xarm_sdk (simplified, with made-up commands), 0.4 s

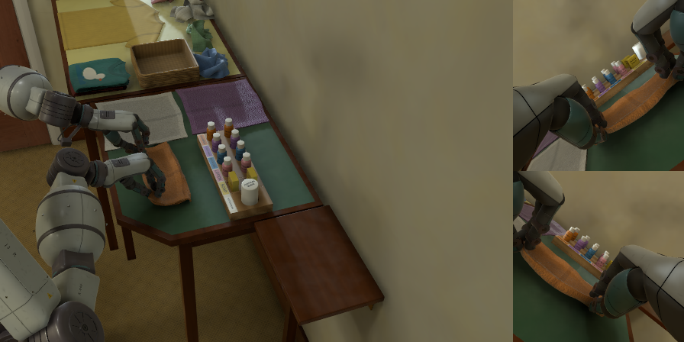R 509 -24 54, 43 0 -91, 90 15 42, 0, tips 22 43 155, 31 63 155, 5 62 155. L 508 155 53, 42 -1 -91, -90 14 -42, 0, tips 22 -43 154, 30 -63 155, 6 -62 154. Base. Camera 379 -1128 1134, 26 68 -68, 94 -33 3
right.set_servo_cartesian([509.2, -23.7, 54.1, 155.1, 3.8, 97.5])
right.set_gripper_position(0)
right.move_thumb(22.1, 43.2, 154.9)
right.move_index(31.0, 63.3, 155.0)
right.move_middle(4.7, 61.9, 155.3)
left.set_servo_cartesian([507.9, 154.6, 52.5, -155.1, 3.2, -97.7])
left.set_gripper_position(0)
left.move_thumb(22.2, -42.5, 154.5)
left.move_index(30.3, -62.8, 155.0)
left.move_middle(5.8, -61.7, 154.3)
base.move(0.0, 0.0, 0.0)

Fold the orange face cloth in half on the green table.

right.set_servo_cartesian([484.6, -23.9, 37.5, 160.2, 2.9, 97.7])
right.move_thumb(23.4, 69.1, 146.4)
right.move_index(29.4, 50.7, 150.0)
right.move_middle(6.0, 54.3, 151.4)
left.set_servo_cartesian([482.5, 154.8, 35.7, -160.5, 2.6, -97.9])
left.move_thumb(23.8, -66.1, 146.5)
left.move_index(28.9, -48.2, 149.3)
left.move_middle(6.2, -56.3, 151.8)
base.move(-0.1, 0.0, 0.0)
